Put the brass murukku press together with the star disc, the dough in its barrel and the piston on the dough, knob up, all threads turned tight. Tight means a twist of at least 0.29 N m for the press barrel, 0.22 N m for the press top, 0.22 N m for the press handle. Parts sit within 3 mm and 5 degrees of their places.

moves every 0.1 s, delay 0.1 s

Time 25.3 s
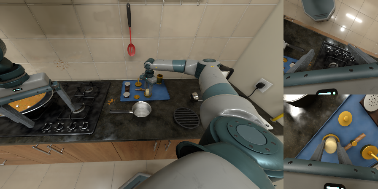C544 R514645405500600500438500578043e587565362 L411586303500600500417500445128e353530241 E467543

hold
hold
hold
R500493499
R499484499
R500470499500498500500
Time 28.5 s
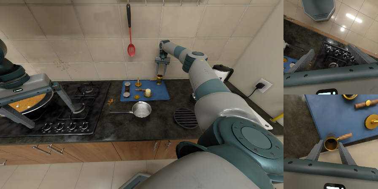C544 R545626450500600500407500537058e570558368 L411586302500600500417500445128e353530241 E467543

R500501502500500500515
R500504506
R499512505
R499518502
R500521499
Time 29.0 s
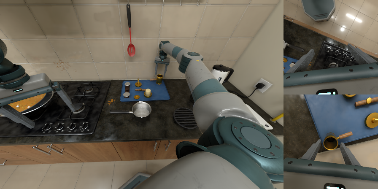C544 R545629452500600499407500537073e566559369 L411586302500600500417500445128e353530241 E467543

R500519498
R500512497
hold
hold
hold
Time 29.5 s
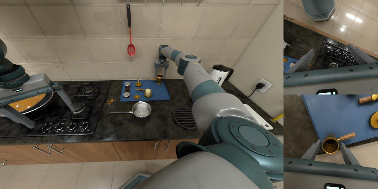C544 R545636452500600500407500537073e564562369 L411586302500600500417500445128e353530241 E467543

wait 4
R500498497
hold
hold
R500498497500500500460
R500498497500500500460
R500498497501500500460
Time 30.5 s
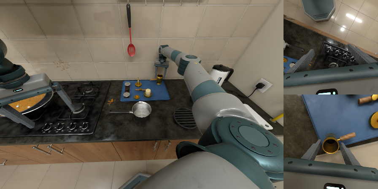C544 R545636452500600500407500537062e565562369 L411586302500600500417500445128e353530241 E467543

R500498497501500500490
R500497497500500500490
R500492497500500500490
R499485495500502500500
R495477487500512500500
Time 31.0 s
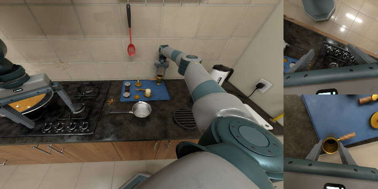C544 R545635452500600500407500537058e565562368 L411586302500600500417500445128e353530240 E467543

R491473478500524501500
R487472469500533501500
R485475464500536501500
R483478462500537501500
R482481461500537501500
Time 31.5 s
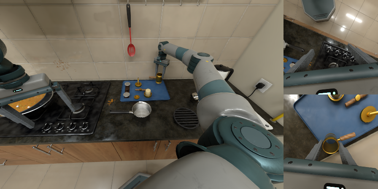C544 R541626442501600501428500569058e581557365 L411586302500600500417500445128e353530240 E467543

R481483461499537501500
R480484461499537501500e516493495
R479485461499537501500
R478485462500537501500
R477485463500537501500
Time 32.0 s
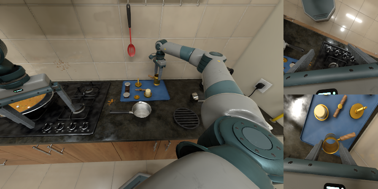C544 R534621428501600500470500595058e589556362 L411587302500600500417500445128e353530240 E467543

R475486464500537501500
R473487465499537501500
R472489466499537501500
R470491468499537501500
R470494471500537500500e488497505 Le501501502
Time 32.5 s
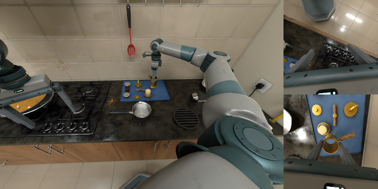C544 R522616412500600500530500595058e591555361 L411587302500600500417500445128e353530241 E467543

R475500478500537500500e488499505
R482505485500535500500e490501504
R490505492500525500500e493503503
Re495503502
hold
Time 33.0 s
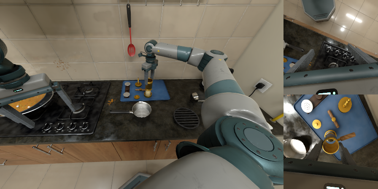C544 R514617405500600500570500572058e588554362 L411586303500600500417500445128e354530241 E467543

R500498498
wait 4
R500497499
hold
hold
R500502499501501500500
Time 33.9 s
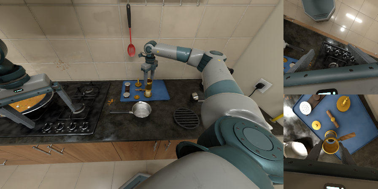C544 R514617404500600500572500569058e588555362 L411586303500600500417500445128e353530241 E467543

R500506499
R500512498
R500515498
R500520498
R500522499
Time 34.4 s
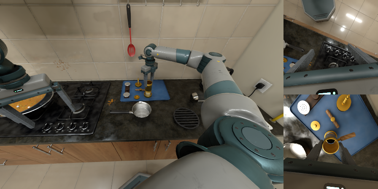C544 R514622405500600500573500569058e588556362 L411586303500600500417500445128e353530241 E467543

R500521499
R500516499
R500511498
R500507498
R500504498
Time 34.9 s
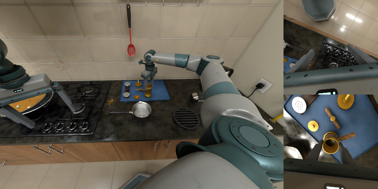C544 R514631405500600500573500569058e588560362 L411586302500600500417500445128e353530240 E467543

R500502499501502500500
R500500499500511500500e496499502
R500500499500523500500
R500500499500535500500
R500500499500542500500
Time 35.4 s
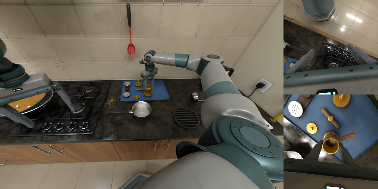C544 R514631405500600500586500551058e588559363 L411585303500600500417500445128e354529241 E467543

R500500499500545500500
R500500499500546500500
R500500499500546500500e499500500
R500500498500544500500
R500500498500531500500
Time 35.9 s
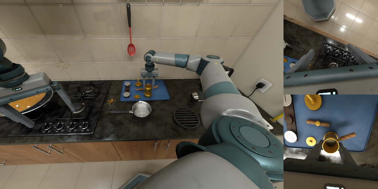C544 R514632405500600500600500492058e588560362 L411586303500600500417500445128e354530241 E467543

hold
hold
hold
hold
R500501498500500500512
hold
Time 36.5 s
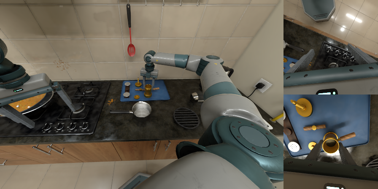C544 R514632405500600500596500471058e588560362 L411586303500600500417500445128e353530241 E467543

hold
hold
R501498501
R504497513
R508496528
